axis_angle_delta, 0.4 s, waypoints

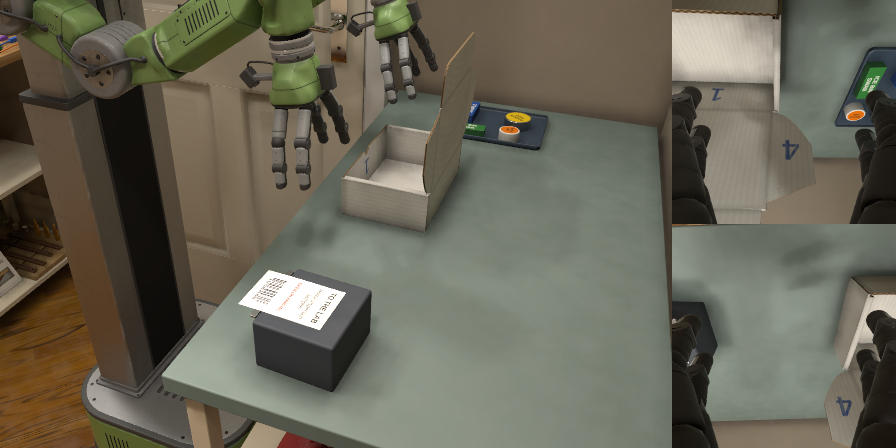R 435 -177 167, 17 1 -98, 0 100 1, 126, tips 19 -74 146, 18 74 146, -18 74 147, -18 -74 147. L 483 172 169, 38 0 -92, 0 100 1, 126, tips 19 74 147, 18 -75 147, -18 -74 147, -18 74 147. Base. Camera 775 -931 597, -31 77 -55, 93 38 0

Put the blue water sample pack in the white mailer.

right position: 0.0 0.0 0.0; thumb: 0.0 0.0 0.0; index: 0.0 0.0 0.0; middle: 0.0 0.0 0.0; ring: 0.0 0.0 0.0
left position: 1.4 4.3 -1.4; rotation: -0.20 0.20 0.96 15.9; gripper: 10.6; thumb: 0.0 -1.4 -0.1; index: 0.0 1.5 -0.1; middle: 0.0 1.5 -0.1; ring: 0.0 -1.5 -0.1
base: 0.0 0.0 0.0
